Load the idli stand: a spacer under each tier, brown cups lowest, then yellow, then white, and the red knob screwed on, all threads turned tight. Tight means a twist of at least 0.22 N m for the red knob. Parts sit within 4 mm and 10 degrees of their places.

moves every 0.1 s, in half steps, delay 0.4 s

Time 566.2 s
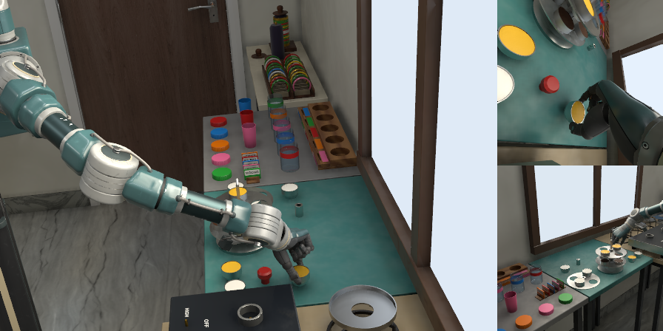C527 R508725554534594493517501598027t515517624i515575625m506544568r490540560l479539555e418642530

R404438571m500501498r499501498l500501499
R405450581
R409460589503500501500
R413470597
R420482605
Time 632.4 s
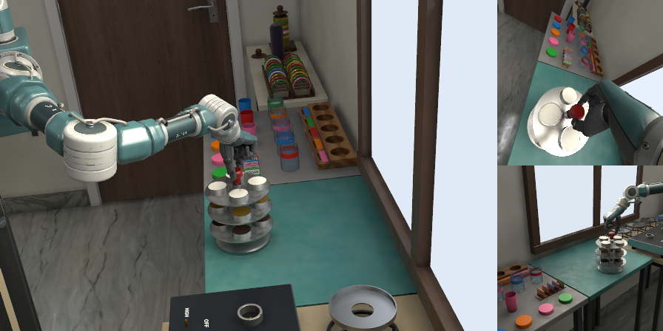C527 R475687605500600500539501592016t513525624i516568625m507545562r490543556l478542551e414626523

R496502502500594500500
R496502502500594500500
R496500502500594500500
R496500502498588501500
R496500502498582501500t504511498i501489498
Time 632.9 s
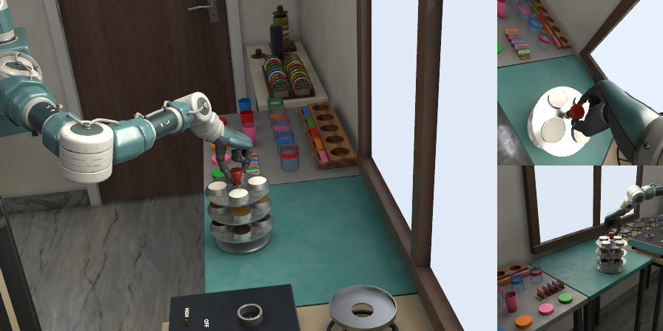C527 R475687605499600501590500544016t514525624i516568625m507545562r490543555l478542551e413626522

R496500502497568499500
R496500502499552498500
R496500502500534500500t502506499i501495499
Rt499500500i500500499
R496502502499506503500t499499500i500501500
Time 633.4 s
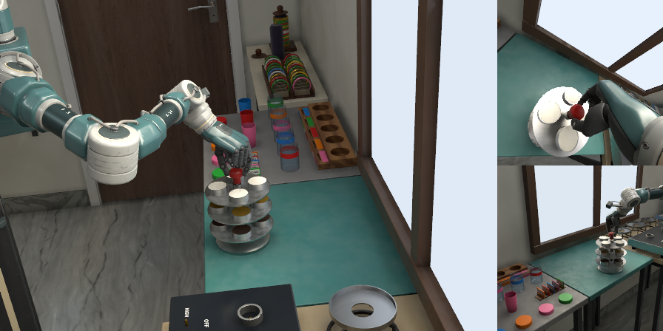C527 R475686605500600502596500471016t514525624i516568625m507545562r490543555l478542551e422633532

Rt500498500i500501500
R496500502t500498500i500502500
Rt500497500i500502500
Rt501493500i500508500m500499504r500498504l500499503
Ri500506500m500499506
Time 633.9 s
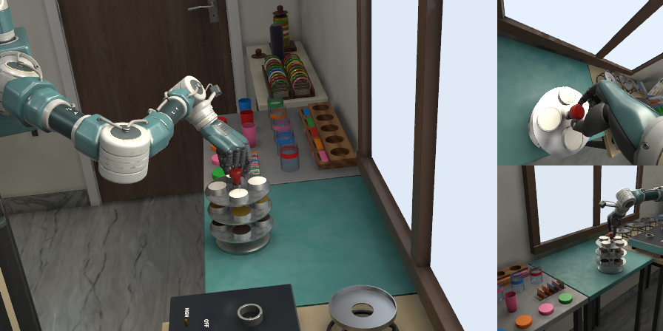C527 R475687605500600502588501452019t513523624i515569625m507545562r490543555l478542551e426636538

Rm499501507r500498507l501498506
Ri500501500m499500506r500500504
R498498501499496498500m500500505r500500504l500500503
R496498502499478498500m500499504r500500502l500500502
R496498500497454499500r500500502
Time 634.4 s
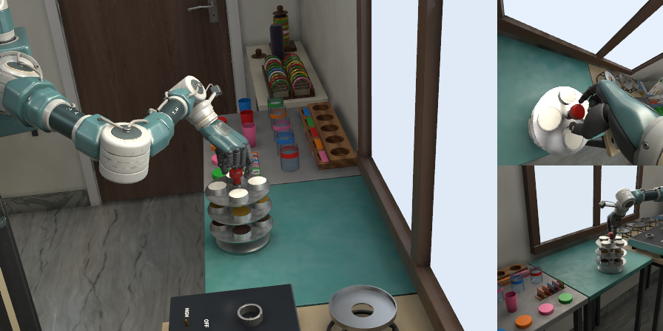C527 R475687605500600501588501452028t514517624i515577625m507544567r490541559l478541554e426636538

R495498498497424499500i500501500r500500502
R497498499497402499500l501500501
R497498499500392500500r500499501
R498498501502390499500r500499501e451462449
R499496503502400499500
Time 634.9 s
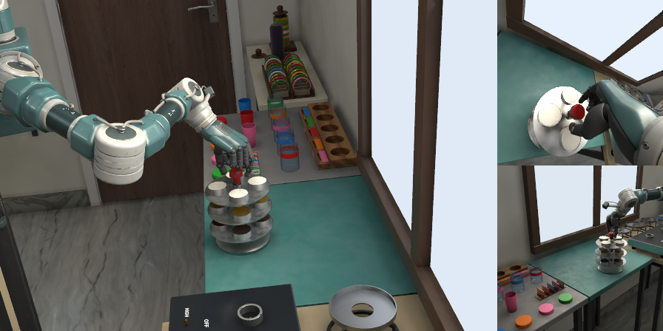C527 R475687605500600500596500472029t514516624i515577625m506544574r490541564l478539558e424635535

R499496503502410499500
R499498503500418500500
R501498502502420499500
R499498503502418499500e515498512
R498498501500416500500
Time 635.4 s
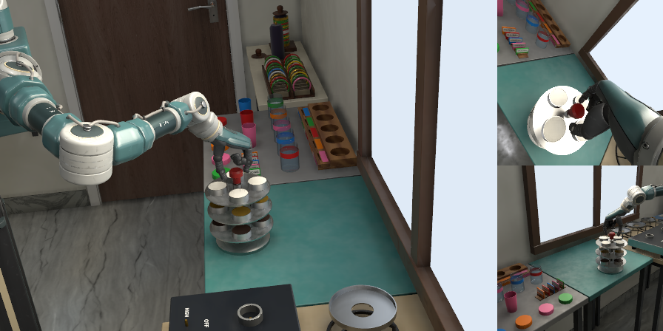C527 R475687605500600499583500556030t514516624i515578625m506543574r490540566l479539559e413627522

R497498504500408500500
R497498504500402500500
R497498504500394500500
R496498502500390500500e560516570
R495498503500386500500
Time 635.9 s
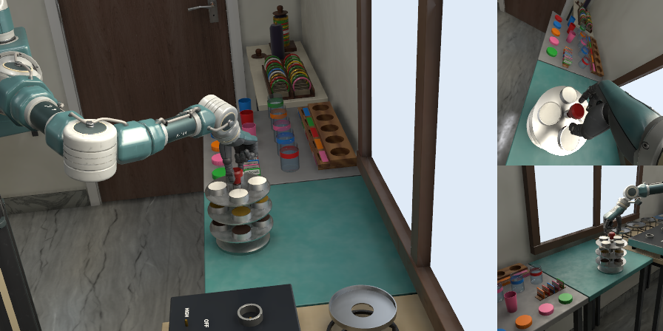C527 R475687605500600499527501596030t514516624i515578625m506543574r490540566l479539559e414626523

R496496502497388499500
R496498502497402499500e551498580
R496498502497422499500
R497498499497446499500
R497498499497466499500
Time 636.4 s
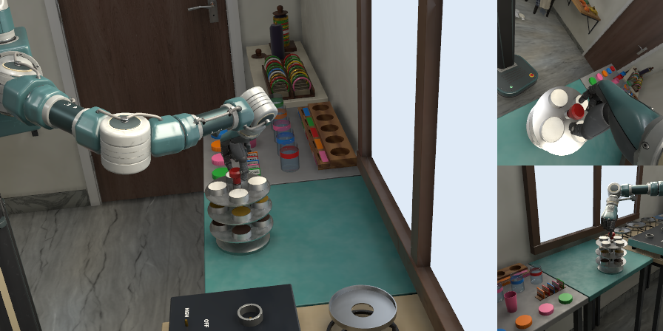C527 R475687605500600501439499580030t514516624i515578625m506543574r490540566l479539559e427631538

R497498499498482501500
hold
hold
R496500502499500498500
hold
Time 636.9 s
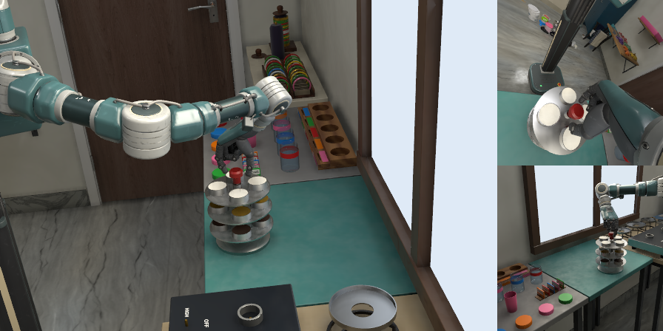C527 R475686605500600500408500538030t514516624i515578625m506543574r490540566l479539559e436630551

hold
R496498502500502500500t501503500i500498500
Rt501505500i500495500
hold
Rt500505500i500495500
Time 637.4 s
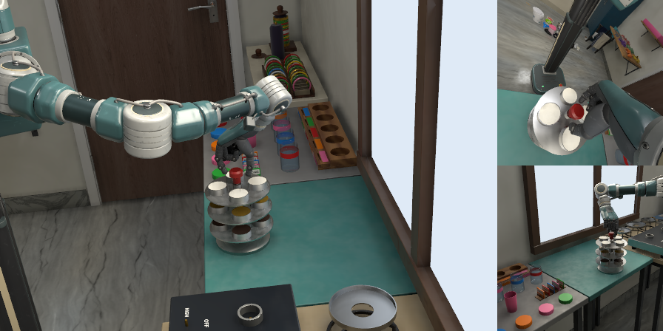C527 R475687605500600500407500536030t514516624i515578625m506543574r490540566l479539559e436630552

Rt500504500i500495500
R498500501500498500500t500504500
Rt500504500i500495500
Rt500504500i499500500
Rt500504500
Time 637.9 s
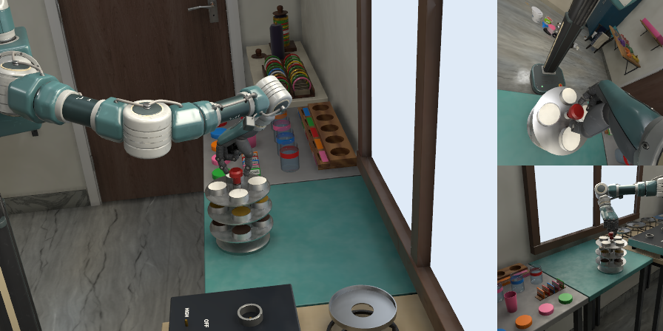C527 R475686605500600500407500537021t515521624i516572625m506543574r490540566l479539559e436630552

Rt500503499i500495499
Rt500507498i501490498m500500498r500500498l500500498
R495498503500506500500t501510497i502486497m500500497r500500497
R495498503500516500500m500500497r500500497l501500497
R496498502500528500500t500511497m500500497r500500497
R496498500500542500500i501489497m500500497r500500497l501500498e487496471
R496500502500558500500t502512498m500500497r500500497l500500498
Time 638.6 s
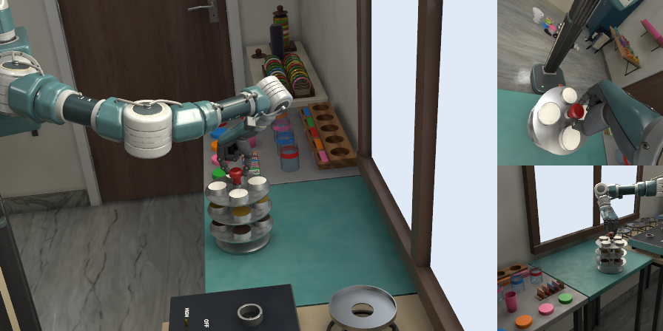C527 R475687605500600500407500536016t515525624i515570625m506543573r490540566l479539559e436631552

R496500502502572499500m500500497r500500497l500500498
R496500502502584499500
R497500499502590499500i501490498m500500497r500501497l500501498
R497500499500594500500e449486432
R496500500500596500500
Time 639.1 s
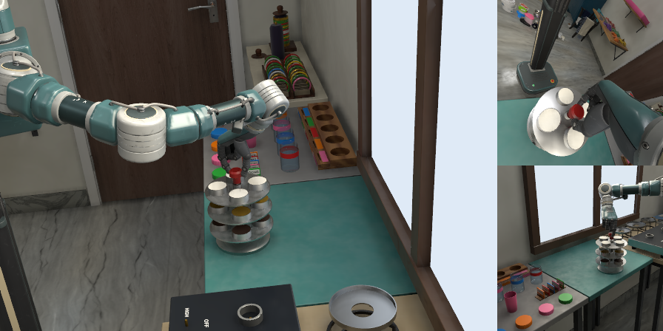C527 R475687605500600499421500561016t514525624i516568625m506544568r490540561l479540555e433630546

R496500502500582500500m500501498r499501499l500501499
R496500502502558499500
R496500502502540499500
R496500502500532500500t504512497r500501499l500501499
R496500502500532500500
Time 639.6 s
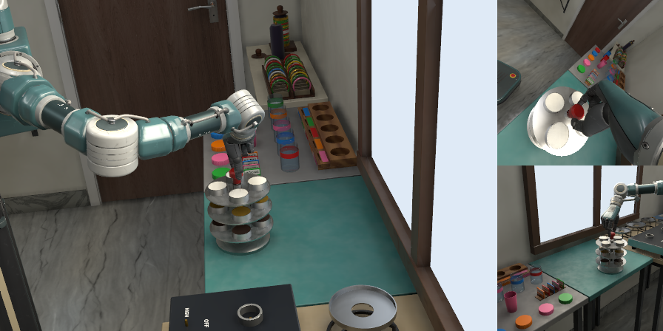C527 R475687605500600499486501599016t514525624i515568625m506544565r491541558l479541552e421628530

R496500502500532500500
R496500500500540500500
R496500500500556500500
R494500501498572501500
R494502501498578501500
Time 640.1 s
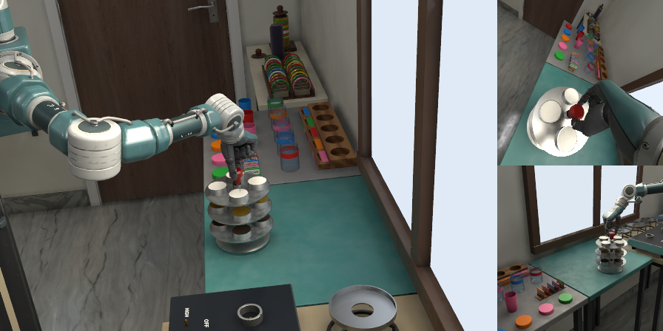C527 R475686605500600500524500597016t514525624i515568625m506545563r490542556l478542551e416626524

R495502503500580500500
R495502503499584498500
R496500502499590498500
R496500502498594501500
R496500502498596501500e547520546
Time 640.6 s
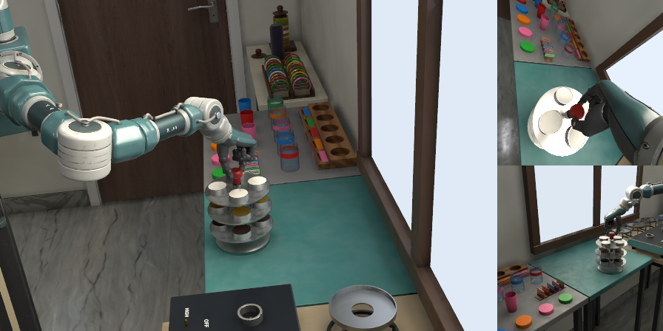C527 R475687605499600500568501573016t514526624i515569626m506545563r490542556l478542551e412625521

R496500502497592499500
R496500502497586499500
R496500502498570501500
R496498502498552501500t504510498i501489497r500501499
R496498502498532501500t502505499i501495499r500501500
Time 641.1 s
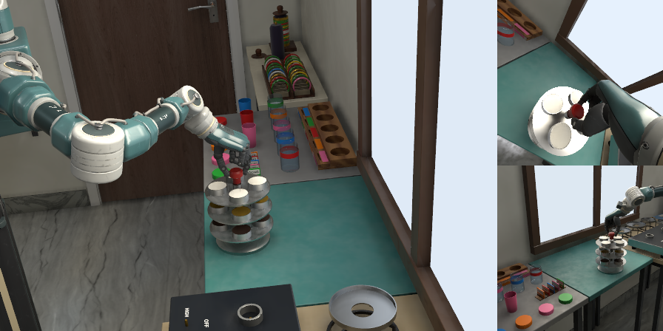C527 R475687605499600501600501506016t515526624i515569626m506545563r490542556l478542551e418629527

R496500502498516501500t499500500i501500500r500499500
R496500502498506501500t499499500i500501500r500499500
Rt500498500i500501500
R498500501498486501500t501498500i500502500
R498500501500462500500t500496500i500503500
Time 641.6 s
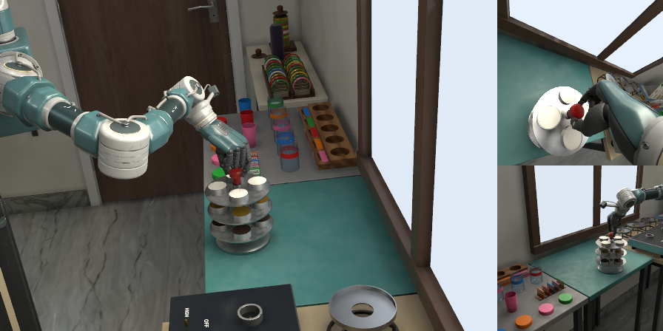C527 R475687605500600501589500454016t515526624i515569625m506545563r490543556l478542551e427633537

R497498499500432500500t500494500i500506500m500499505r500499504l500499501
R497498499500406500500t500494500m500500506l501497503e446468431
R497498499500392500500i500503500m500500506r500499507l501498506
R498498501502390499500m500500506l500499504
R496498502502396499500m500499505r500499503l500500502e459472461
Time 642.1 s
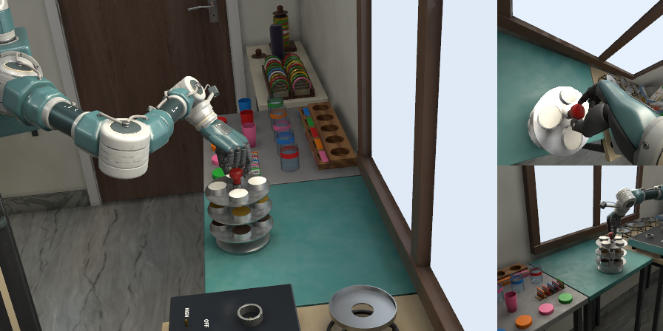C527 R475687605500600500592500462021t515523624i516572626m506545563r490542556l478542551e426633536

R499498503502406499500r500500502l500500502
R499496503502416499500m500500502r500500502
R499498503502420499500
R500498500502420499500r500500502l500500502
R499496503502420499500r500500501
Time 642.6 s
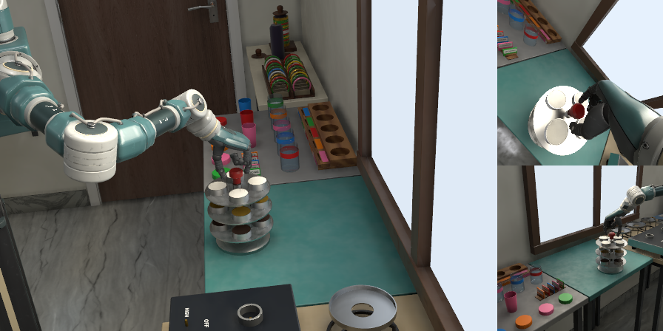C527 R475687605499600499589501545028t515517624i515577626m506544572r490540563l478540556e414626522

R497498504500414500500
R496498505500406500500l501499501e540512538
R497498504500398500500
R497496504500390500500
R495498503500384500500
